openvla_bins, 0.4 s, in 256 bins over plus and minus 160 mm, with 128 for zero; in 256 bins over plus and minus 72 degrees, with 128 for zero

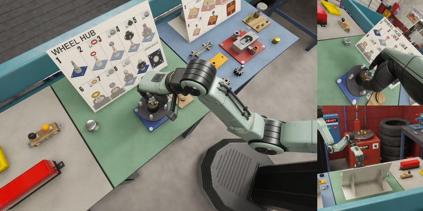R -22 -22 628, 0 39 92, -85 -49 21, 27, tips 20 24 149, 20 88 150, 8 53 89, -14 48 80. Camera 709, 1 -39 -92

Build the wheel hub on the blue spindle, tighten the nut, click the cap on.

128 129 128 129 102 68 61 128 128 128 128 128 128 128 128 128 128 128 128
